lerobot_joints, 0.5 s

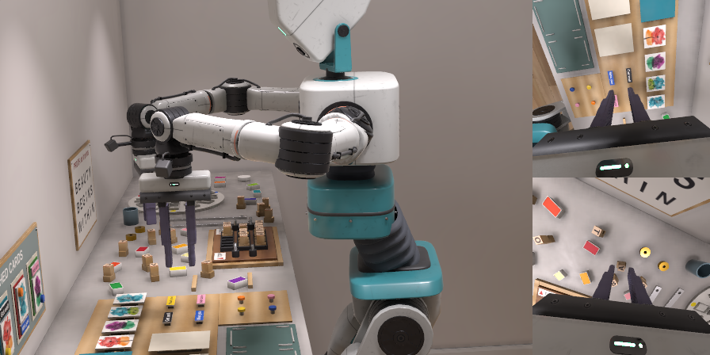R joints 92 21 -94 73 93 -87 -150, 545 -105 889, 0 0 -100, 39 -92 0, 31. L joints 128 81 -121 119 -82 93 -44, 359 380 943, 0 0 -100, 99 15 0, 31. Torso joints 325. Base. Camera 24 1797 1422, 11 -97 -22, -99 -11 -4
{"right_j1.pos": 92.2, "right_j2.pos": 20.6, "right_j3.pos": -94.0, "right_j4.pos": 73.3, "right_j5.pos": 92.9, "right_j6.pos": -87.5, "right_j7.pos": -150.1, "right_grip.pos": 25, "left_j1.pos": 128.2, "left_j2.pos": 80.8, "left_j3.pos": -121.1, "left_j4.pos": 119.3, "left_j5.pos": -81.7, "left_j6.pos": 93.1, "left_j7.pos": -44.3, "left_grip.pos": 25, "t1.pos": 324.8, "forward.pos": 0.0, "left.pos": 0.0, "turn_left.pos": 0.0}

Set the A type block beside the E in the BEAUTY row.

{"right_j1.pos": 89.9, "right_j2.pos": 20.2, "right_j3.pos": -96.7, "right_j4.pos": 73.1, "right_j5.pos": 91.5, "right_j6.pos": -83.7, "right_j7.pos": -150.4, "right_grip.pos": 25, "left_j1.pos": 128.1, "left_j2.pos": 80.9, "left_j3.pos": -121.2, "left_j4.pos": 119.3, "left_j5.pos": -81.8, "left_j6.pos": 93.0, "left_j7.pos": -44.4, "left_grip.pos": 25, "t1.pos": 325.8, "forward.pos": 0.0, "left.pos": 0.0, "turn_left.pos": 0.0}
